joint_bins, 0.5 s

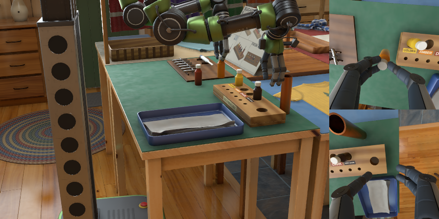R joints 13 20 83 41 -112 84, 570 -265 967, 0 0 -100, 11 -99 0, 53, tips 0 -35 145, 12 34 147, -12 34 146. L joints -3 7 98 35 -96 107, 508 142 944, -1 8 -100, 11 -99 -8, 12, tips 0 14 145, 12 -15 146, -12 -15 146. Torso joints 748. Base. Camera 74 -1561 1389, 10 93 -36, 99 -12 -3

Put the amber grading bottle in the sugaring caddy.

128 128 128 128 128 128 108 128 128 128 128 128 128 128 128 128 94 139 116 120 148 155 0 128 128 128 128 128 128 128 128 128 128 128 128 128
